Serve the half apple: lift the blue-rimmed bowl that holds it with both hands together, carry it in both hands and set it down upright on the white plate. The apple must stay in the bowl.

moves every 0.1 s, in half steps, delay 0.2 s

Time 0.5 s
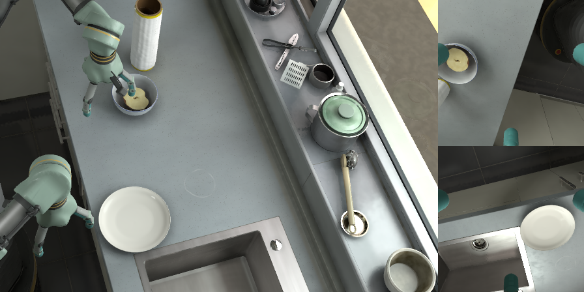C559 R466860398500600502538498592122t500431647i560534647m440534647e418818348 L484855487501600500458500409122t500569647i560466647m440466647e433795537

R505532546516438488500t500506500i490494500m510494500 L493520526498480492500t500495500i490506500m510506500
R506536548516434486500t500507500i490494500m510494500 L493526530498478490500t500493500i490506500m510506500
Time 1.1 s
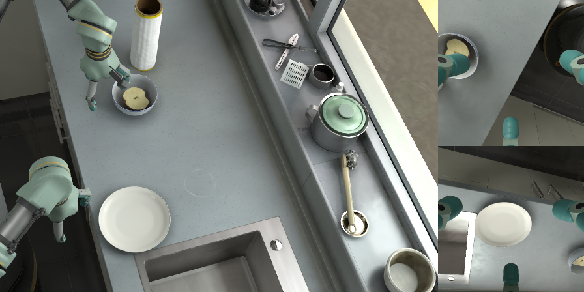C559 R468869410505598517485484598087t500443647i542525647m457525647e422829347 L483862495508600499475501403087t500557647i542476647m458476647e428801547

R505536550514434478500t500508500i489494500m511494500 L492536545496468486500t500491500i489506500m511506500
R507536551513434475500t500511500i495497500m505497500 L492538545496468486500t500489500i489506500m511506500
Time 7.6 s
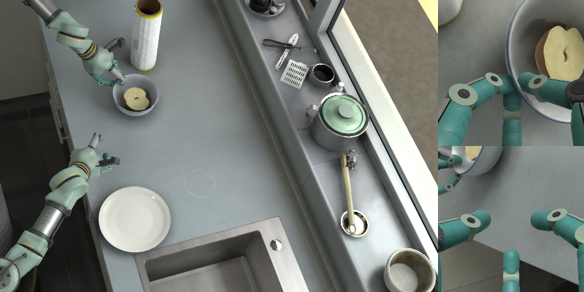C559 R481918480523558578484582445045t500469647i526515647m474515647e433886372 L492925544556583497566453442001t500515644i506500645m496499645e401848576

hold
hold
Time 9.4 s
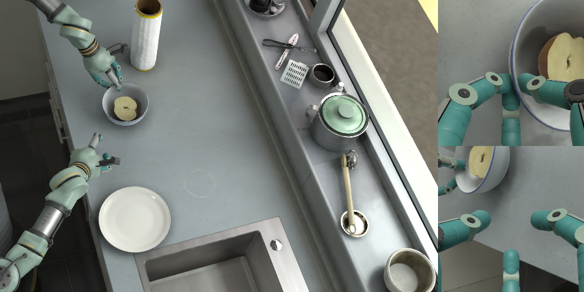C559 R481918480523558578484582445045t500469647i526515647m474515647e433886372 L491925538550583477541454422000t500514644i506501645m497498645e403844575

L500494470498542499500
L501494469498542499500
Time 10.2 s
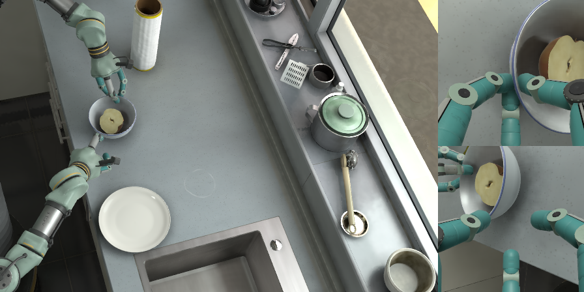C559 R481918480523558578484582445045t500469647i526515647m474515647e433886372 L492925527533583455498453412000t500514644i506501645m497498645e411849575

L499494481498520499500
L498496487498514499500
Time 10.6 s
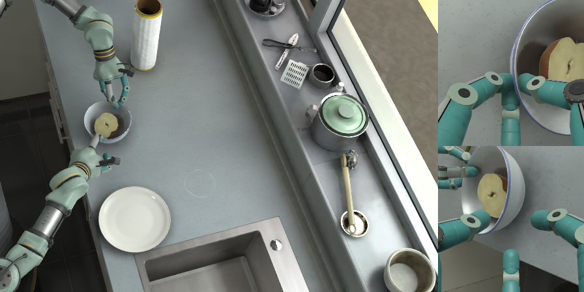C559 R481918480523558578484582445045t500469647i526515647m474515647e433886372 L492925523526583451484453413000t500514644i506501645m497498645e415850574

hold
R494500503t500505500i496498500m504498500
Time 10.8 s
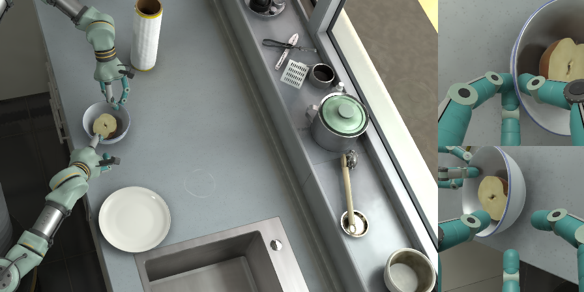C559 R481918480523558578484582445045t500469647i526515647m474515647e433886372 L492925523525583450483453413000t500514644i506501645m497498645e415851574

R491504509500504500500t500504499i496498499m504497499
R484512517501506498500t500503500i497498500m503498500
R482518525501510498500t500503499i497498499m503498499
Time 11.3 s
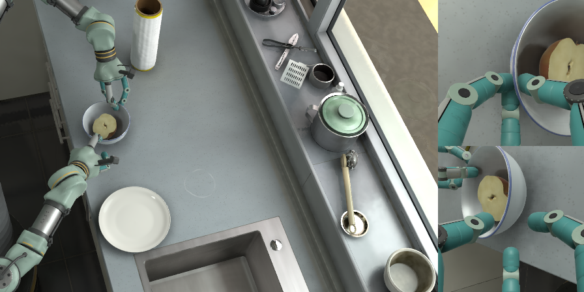C559 R480919481525558578483582445037t500473646i523513646m477513646e432888373 L492925523525583450483453413000t500514644i506501645m497498645e415851574

R495524536t500498501i502501501m498501501
R501520528500504500500t500501502i500500502m500500502
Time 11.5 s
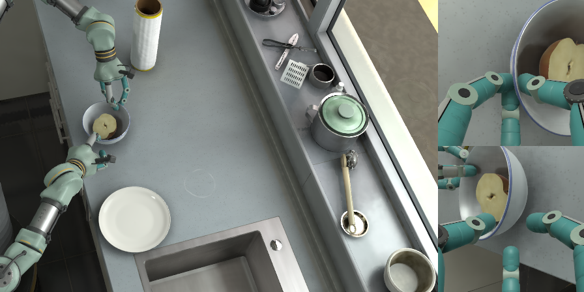C559 R479922485527557577481582446029t500477645i519511645m481511645e432890376 L492925523525583450483453413000t500514644i506501645m497498645e415851574

R500514521t500504500i496498500m504498500
R501508512t500505500
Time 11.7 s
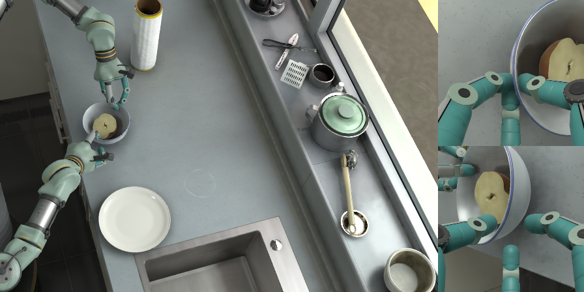C559 R479924488529557577479582447034t500475646i522512646m479512646e432892379 L492925523525583450483453413000t500514644i506501645m497498645e415851574

R496502507t500506500i495497500m505497500
Rt500505500i496498500m504498500
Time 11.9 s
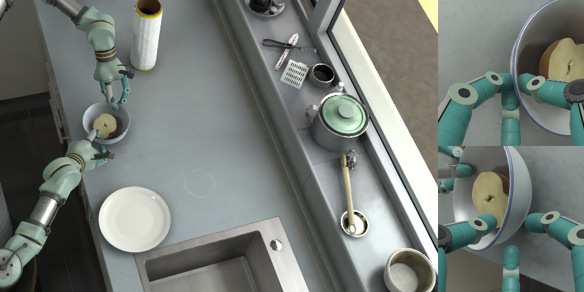C559 R479926489529557577479582447028t500478647i519511647m481511647e432893381 L492925523525583450483453413000t500514644i506501645m497498645e415851574

Rt500505500i496498500m504498500
Rt500505500i496497500m504497500
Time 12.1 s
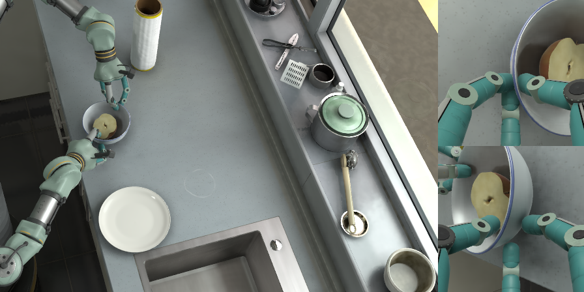C559 R479926490529557577479582447024t500480647i517510646m483510647e432893381 L492925523525583450483453413000t500514644i506501645m497498645e415851574

Rt500505500i500499500m504497500
R497498501t500502499i498498499m502499499
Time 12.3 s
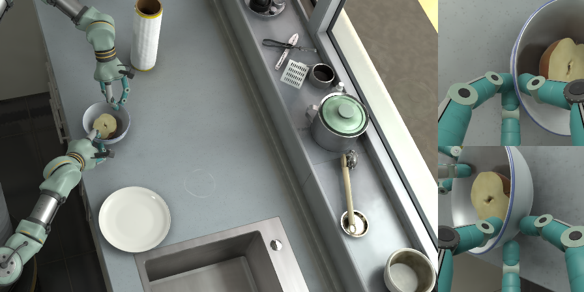C559 R479926490529557577479582447018t500484647i515509647m486509647e432893381 L492925523525583450483453413000t500514644i506501645m497498645e415851574

Rt500505497i494496496m506496496
Rt500506496i492495495m508495495
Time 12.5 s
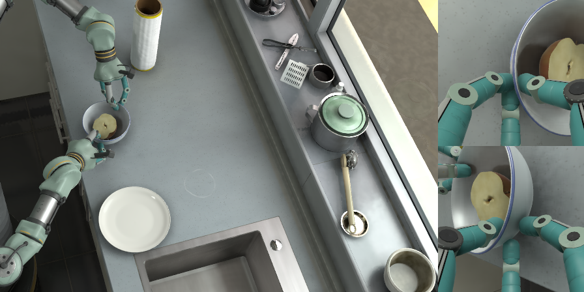C559 R479926490529557577479582447016t500485648i515509647m486509648e432893381 L492925523525583450483453413000t500514644i506501645m497498645e415851574

Ri492495496
Rt500506497
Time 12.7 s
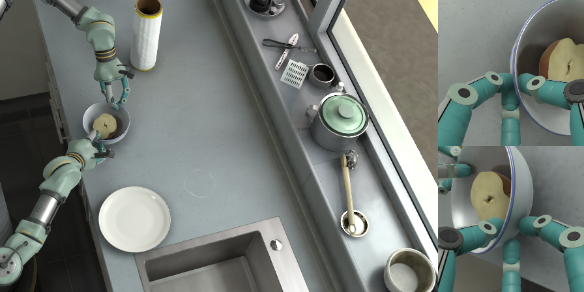C559 R479926490529557577479582446015t500485647i513509646m487509646e432893381 L492925523525583450483453413000t500514644i506501645m497498645e415851574

R498496499t500507497i493494497m508494496
Rt500506498i495495498m506495497
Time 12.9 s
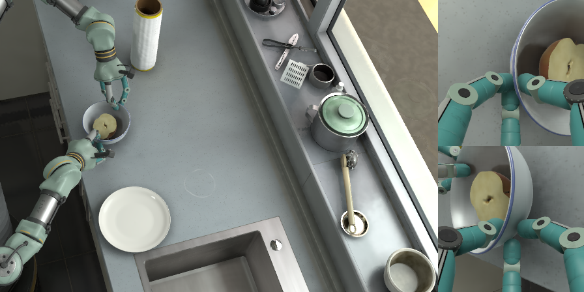C559 R479926490529558576479582446014t500485646i511509645m487509646e432893381 L492925523525583450483453413000t500514644i506501645m497498645e415851574

R497490501t500507497i495494497m505495497 L496492498
R497484501m502495498 L496484498
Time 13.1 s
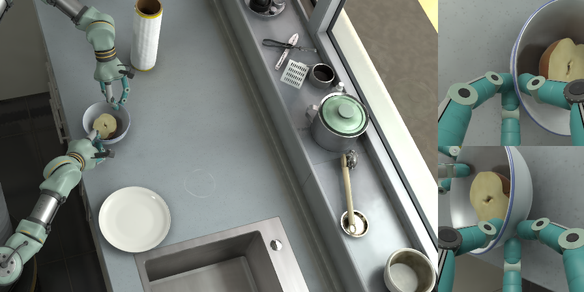C559 R479926490529558576479582446011t500485646i510509645m491508645e432893381 L492925523525583450483453413000t500514644i506501645m497498645e415851574

R496466498t500508496i494493496 L497468496
R499450493t500509496m503494498 L498450490
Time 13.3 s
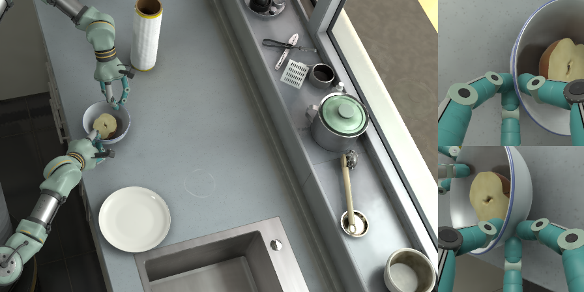C559 R479926490529558576479582446010t500485646i510509645m491508645e432893381 L492925523525583450483453413000t500514644i506501645m497498645e415851574

R503436481i494492496 L502436479
R509430466 L508430464500498500500e507502499
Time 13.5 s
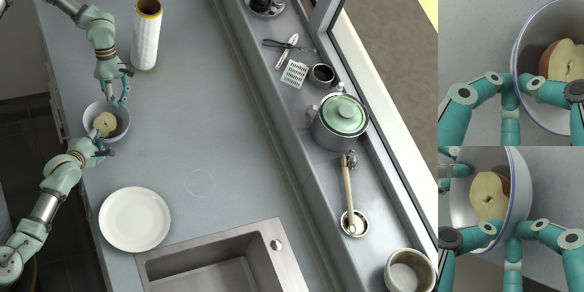C559 R480922490529558576479582446010t500486646i510509645m492508645e433890381 L493921523525583450483453413000t500514644i506501645m497498645e414850574

R518436444503498499500 L514438444
R525448427503496499500 L522452425
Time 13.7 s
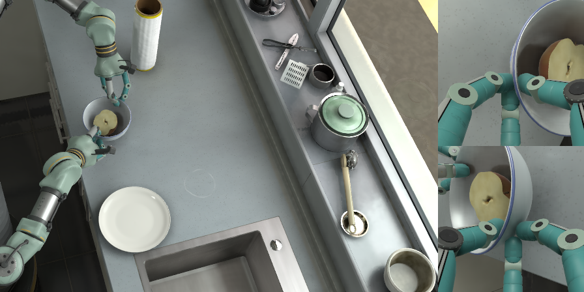C559 R480917487529558576479582446010t500486646i509508645m492508645e434886378 L493915520526583450483453413000t500514644i506501645m497498645e414849574

R532468410i495491496m502493498 L526470412497498501500
R534480402501496498500 L529482402497496501500
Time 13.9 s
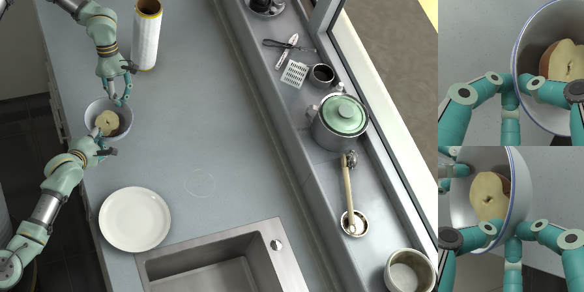C559 R483912482529558577480582446010t500486646i509509645m492508645e434883374 L495910515526583451484454413000t500514644i506501645m497498645e417850574

R536490399501496498500 L530490398498496499500
R536494399503494499500 L530494398498496499500
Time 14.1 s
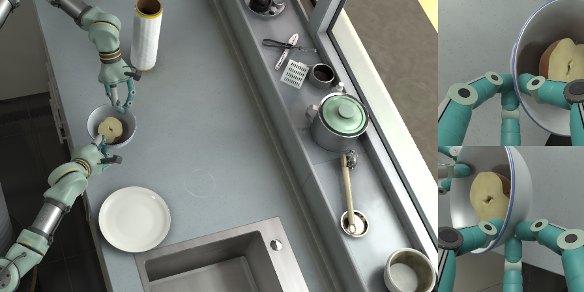C559 R486910473528558577480582446010t500486647i509508645m492508645e433882368 L498909506526583451485453413000t500514644i506501645m497498645e423851572

R536496399 L529496400498496499500i469513473
R536496399503496499500 L530498398498496499500
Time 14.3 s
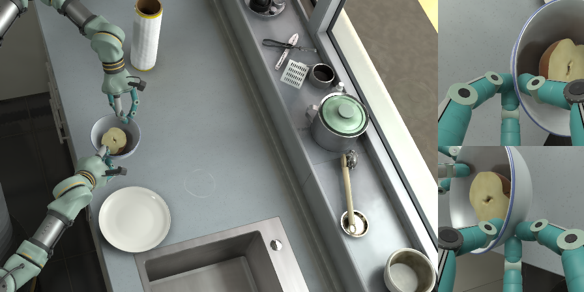C559 R489910464527558577481581445009t500486647i509508645m492508645e432881362 L501909498527583451486453413000t500514644i506501645m498498645e430854570

R536496399503496499500t500509495i496491496m500493498 L530496398500496500500
R537496397501496498500 L530496398500496500500
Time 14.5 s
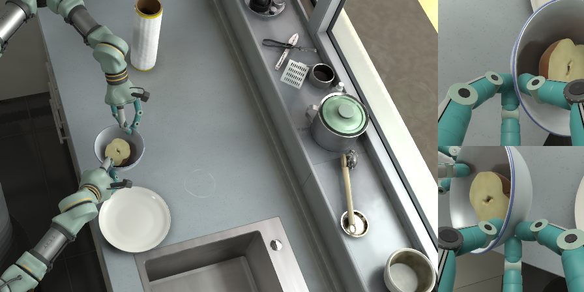C559 R493910456526558578482582445010t500486647i509508645m492508645e430881358 L504909489528583451487453413000t500514644i506501645m497498645e437857567

R537496397503496499500 L530496398498496499500
R536496399503496499500 L530498398498496499500
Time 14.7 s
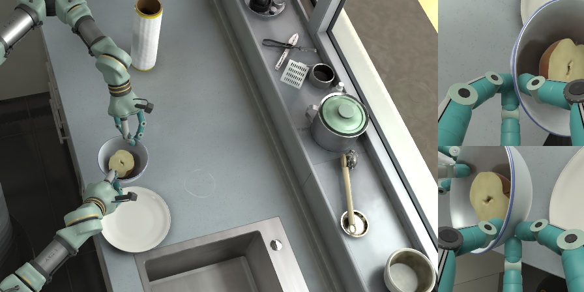C559 R496910447525558578482582445010t500486646i509508645m491507645e429881354 L507909480528583452488454412000t500514644i506501645m497498645e445861562

R535500401503496499500 L531500399
R533504404 L530506401
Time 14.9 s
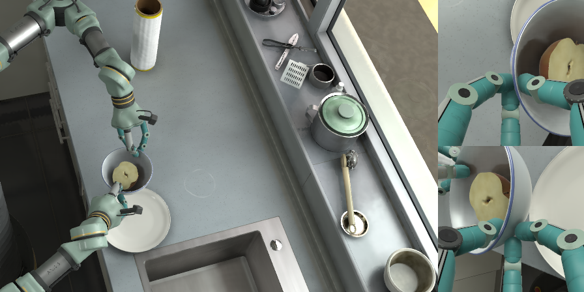C559 R500910438524558578483582445010t500485646i509508645m491507644e428881351 L510909471529583452490453412000t500514644i506501645m497498645e452864557

R527516415i497490496m499493499 L526516412
R522526428503498499500 L521528427
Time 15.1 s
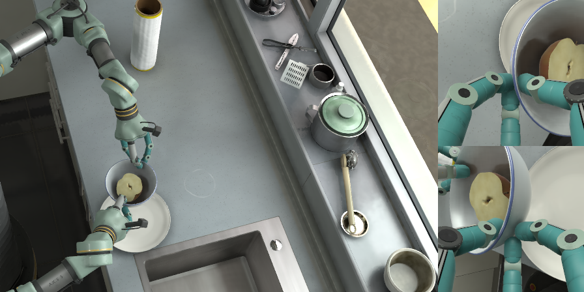C559 R503911429523558578484582445009t500485646i509508645m491507644e427880349 L513909463529583453490453412000t500514644i506501645m497498645e459867550

R515534451 L513534450498500499500
R506534472 L507536470
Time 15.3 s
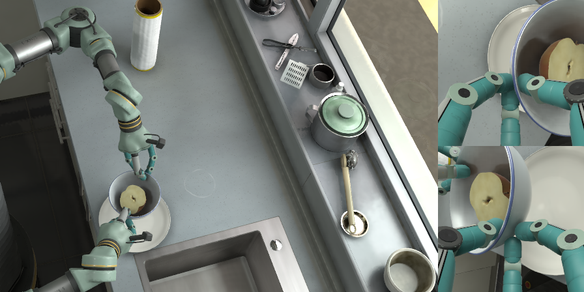C559 R506913422523558578484582445010t500485646i509508644m491507644e426880349 L516911456529583453490453412000t500514644i506501645m497498645e463869545

R499526488 L500528487
R497516496 L497518494
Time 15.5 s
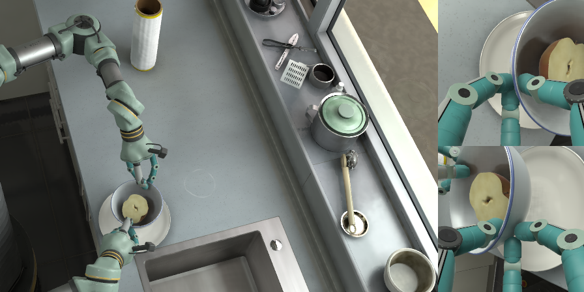C559 R507916419522557579484582445009t500485646i509508644m491507644e426882349 L517915453529583452490453412000t500514644i506501645m497498645e465871542

R496506500
hold
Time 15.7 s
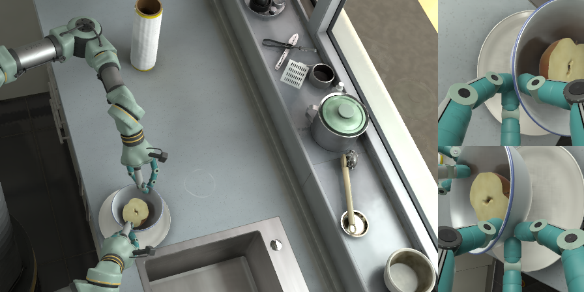C559 R507918418523558579484582445010t500485646i509508644m491507644e426883349 L517917452529583452490453412000t500514644i506501645m497498645e465872542

L496498498500500500500
hold
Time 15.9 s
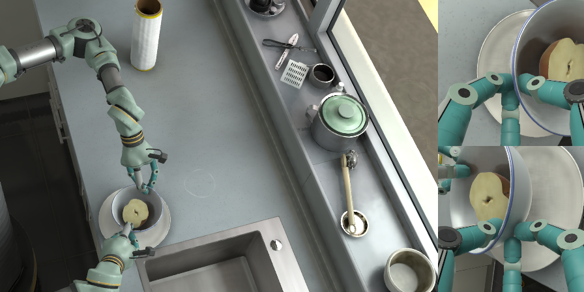C559 R507919418523558579484582445010t500485646i509508644m491507644e426883350 L517917452529583452490453412000t500514644i506501645m497498645e465872542

hold
R496508503 L496508498
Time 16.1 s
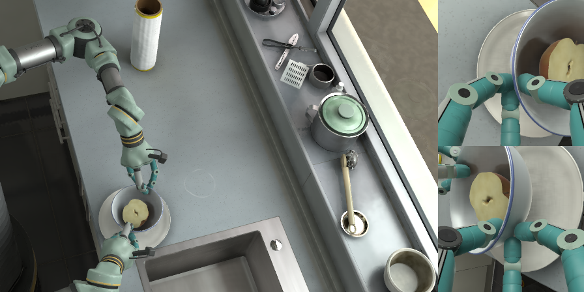C559 R507919418523558579484582445010t500485646i509508644m491507644e426883350 L517918452529583453490453412000t500514644i506501645m497498645e466872542

R496518503 L496518498
R495524502 L496524498
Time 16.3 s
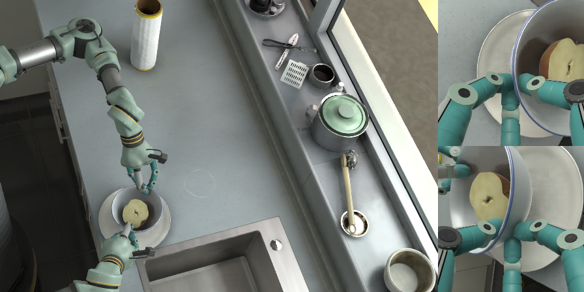C559 R507919418523558579484582445010t500485646i509508644m491507644e426883350 L517918452530583453490453412000t500514644i506501645m497498645e466873542

R495522502 L496522498
R495518502 L496518498
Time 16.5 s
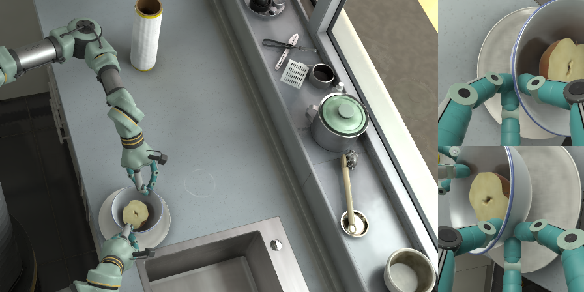C559 R507922418523558579484582445009t500485646i509508644m491507644e426885350 L517920452529583453491453412000t500514644i506501645m497498645e465874542

R496512503 L496514500
R496506503
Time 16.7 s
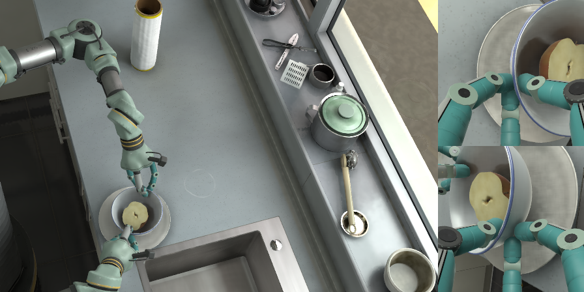C559 R507924418523558579484582445009t500485646i509508644m491507644e426886351 L517922452529583453491453412000t500514644i506501645m497498645e465874542

Rt501511495i498491498
hold
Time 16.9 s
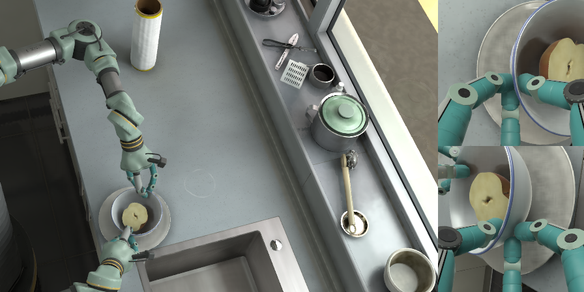C559 R507925418523558579484582445009t500485646i509507644m491507644e426886351 L517924452529583453491453412000t500514644i506501645m497498645e465875542

hold
Rt500506498i499496499m499497500 Lt500490495i483507489m515509489
R495496502t500500499i500500499m501500500 L498496499t500499500i499500500m501500500
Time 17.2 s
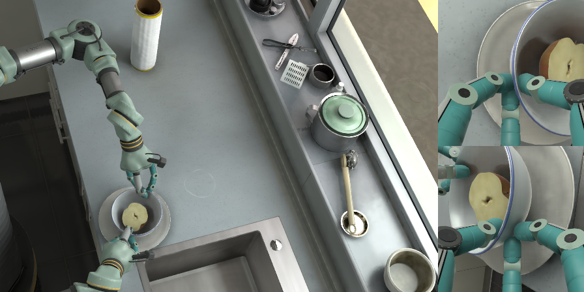C559 R507925418523557579484582445009t500485647i509507644m491507644e426886351 L517923452529583453491453412000t500514644i506501645m497498645e465875542

Rt500499500i502501500m499501500 Lt500502500i501499500m499499500
Rt500497500i503501500m497501500 L497494501t500503500i502499500m498499500
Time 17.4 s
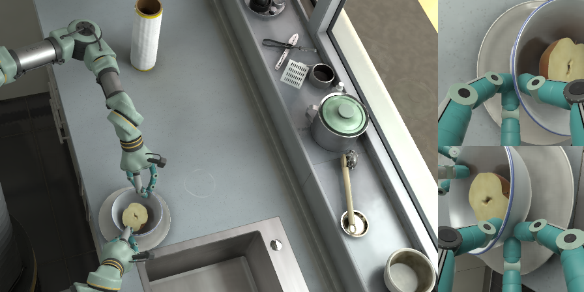C559 R507925418523557579484582445010t500484647i509507644m491507645e426886351 L517923452529583453491453412001t500515644i507501646m497498645e465875542

Rt500496500i504501500m495502500 Lt500504500i502499499m497499499
Rt500492500i509504501m490504501 L496494500t500508501i508494500m489496500
